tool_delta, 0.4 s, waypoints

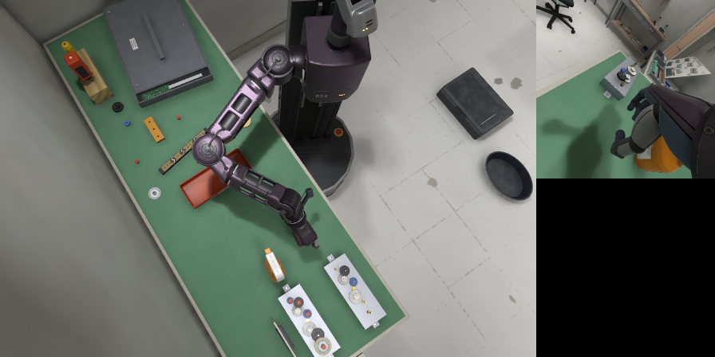R 117 1284 145, 0 100 -1, 57 0 -82, 24, tips 13 14 91, 13 65 92, 5 36 62, -8 33 54, -18 32 49. Base. Camera 2234, 0 97 25, 100 0 0

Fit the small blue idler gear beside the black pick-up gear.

R459349503501500520500t500500500i500500500m500500499r500501501l500500500 B500500500
